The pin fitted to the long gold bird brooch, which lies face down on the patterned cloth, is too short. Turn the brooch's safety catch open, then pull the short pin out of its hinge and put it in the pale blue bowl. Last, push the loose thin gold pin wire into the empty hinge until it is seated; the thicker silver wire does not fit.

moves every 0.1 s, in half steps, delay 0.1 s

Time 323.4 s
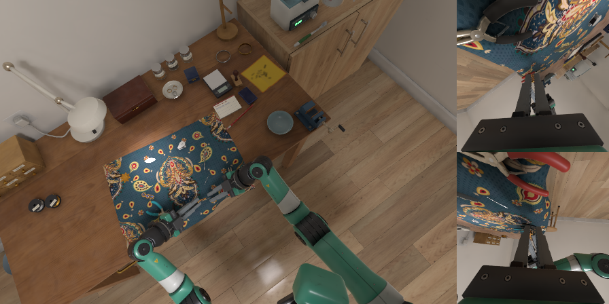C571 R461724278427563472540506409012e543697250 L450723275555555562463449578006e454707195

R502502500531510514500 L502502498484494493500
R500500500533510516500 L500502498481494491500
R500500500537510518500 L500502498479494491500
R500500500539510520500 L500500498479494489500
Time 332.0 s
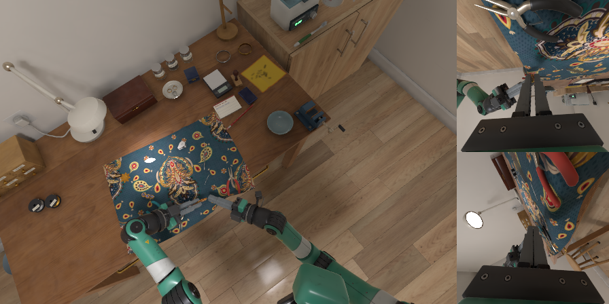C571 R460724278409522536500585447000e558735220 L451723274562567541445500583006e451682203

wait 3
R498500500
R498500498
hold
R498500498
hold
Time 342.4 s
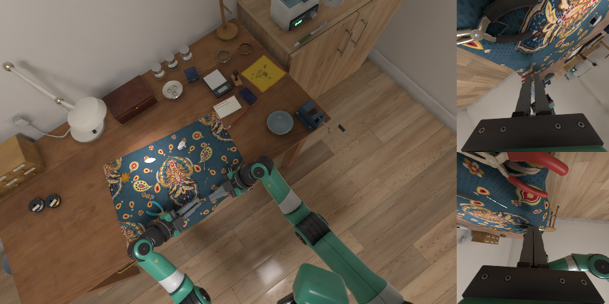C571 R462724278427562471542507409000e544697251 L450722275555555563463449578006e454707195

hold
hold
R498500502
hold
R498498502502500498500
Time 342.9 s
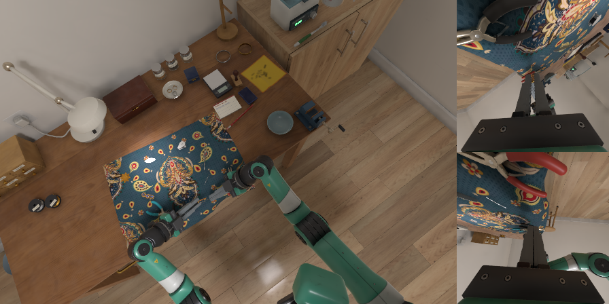C571 R462724278428563471542506409000e543696251 L451722275555555563463449577006e454707195

hold
hold
hold
hold
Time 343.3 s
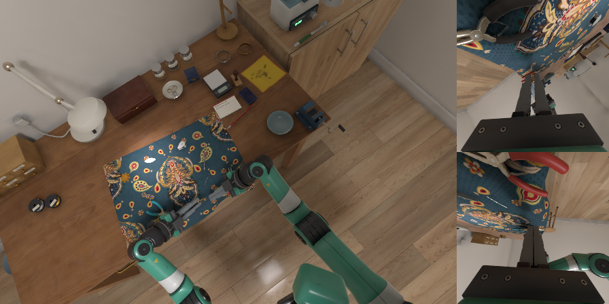C571 R461723278428563471542506409000e543696251 L451722275555555563463449577006e454707195

hold
hold
R500502500
R498502500
hold
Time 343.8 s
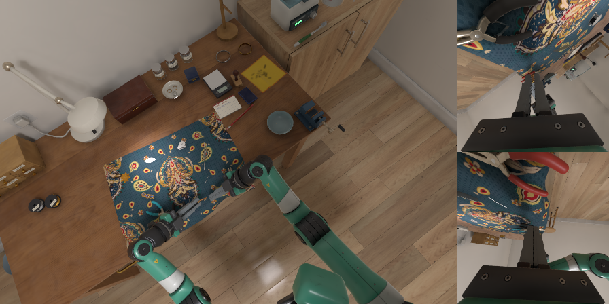C571 R461724278428564471542506409000e543696251 L451722275555555563463449577006e454707195

R498502500
hold
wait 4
R500500502
R498500502
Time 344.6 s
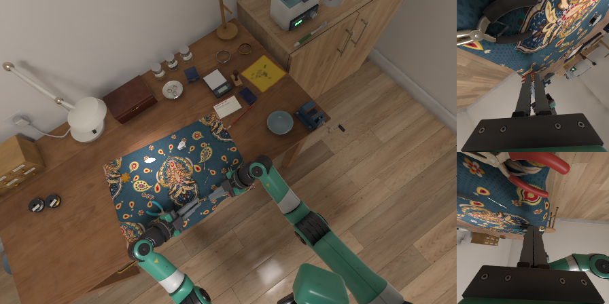C571 R461724278428564471542506409000e543695251 L451722275555555563463449577006e454707195

hold
hold
hold
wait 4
R498500498
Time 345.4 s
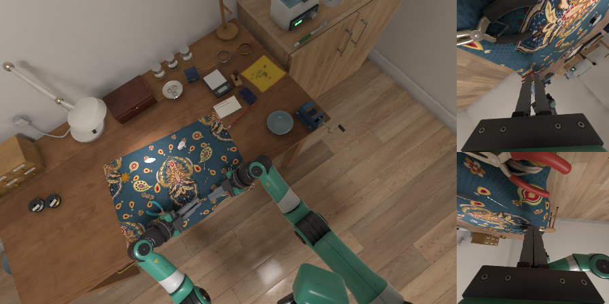C571 R461724278428564471542506409000e543695251 L451722275555555563463449577006e454707195

R498500498498500502500
hold
R498500498
hold
R498500500500502500500
hold
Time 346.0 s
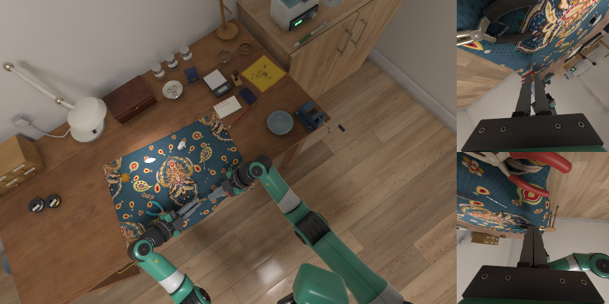C571 R461724278428563471542506409000e543695251 L450722275555555563463449577006e454707195

hold
hold
hold
hold
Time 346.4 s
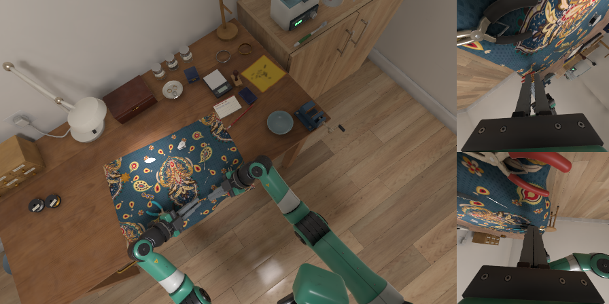C571 R461724278428563471541506409000e543695251 L450722275555555563463449577006e454707195

hold
R498500500
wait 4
R498500502
hold
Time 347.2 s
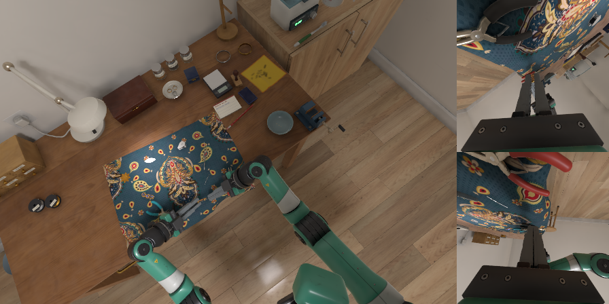C571 R460724278428563471541506409000e543695251 L450722275555555563463449577006e454707195

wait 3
R498500500
R496500500
hold
R496498498
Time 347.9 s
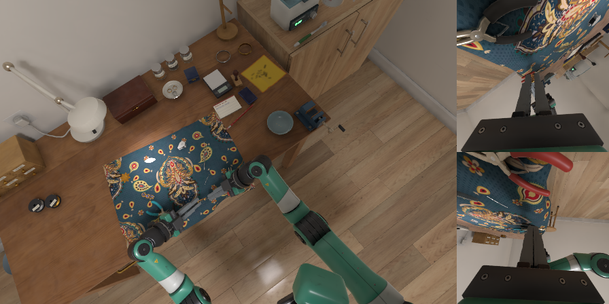C571 R460724278428563471541506409000e543695251 L450722275555555563463449577006e454707195

R496498498
hold
R496500500
R496500500
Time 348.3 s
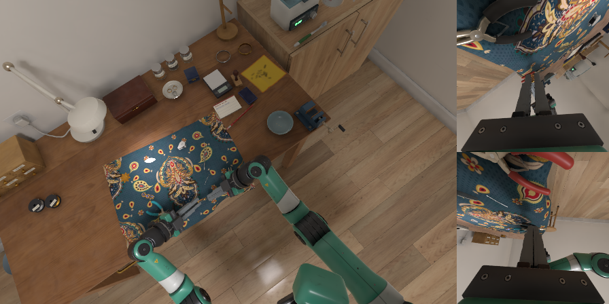C571 R460724278428563471541506409000e542694251 L450722275555555563463449577006e454707195

hold
R496498500
hold
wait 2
R498500500
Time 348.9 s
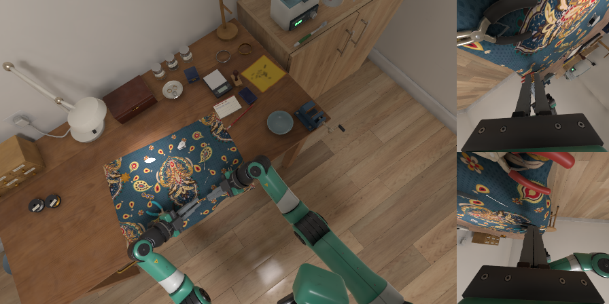C571 R460724278428563471541506409000e542694251 L450722275555555563462449577006e454707195

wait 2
R500500500500500498500
hold
R500500502
hold
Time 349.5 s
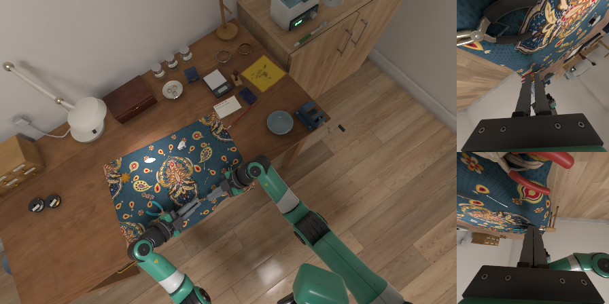C571 R460724278428563471541505409000e542694251 L450722275555555563463449577006e454707195

R500500502502502500500
hold
hold
hold
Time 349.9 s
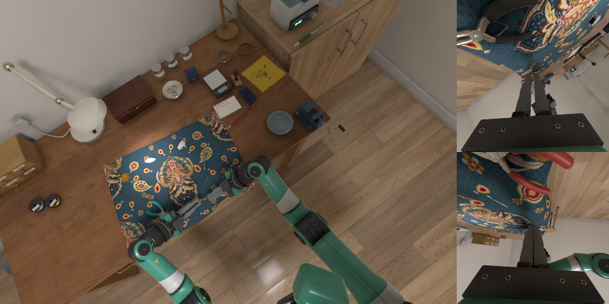C571 R460724278428564472541506409000e542694251 L450722276555555563463449577006e454707195

R500500500500500500500
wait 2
R498500500
hold
R496500500
hold
R496498500
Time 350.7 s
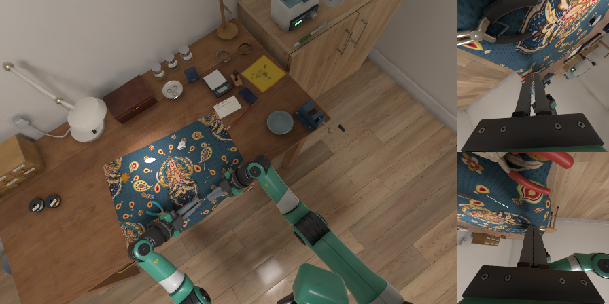C571 R460724278428564471541506409000e542694251 L450722275555555563463449577006e454707195

R496498500
hold
hold
hold
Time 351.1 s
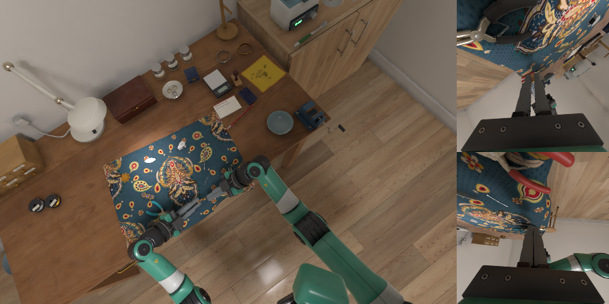C571 R459723278429564471541505409000e542693251 L450722275555555563462449577006e454707195

hold
R498500500
hold
hold
hold
R496500500
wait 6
R500500500
hold
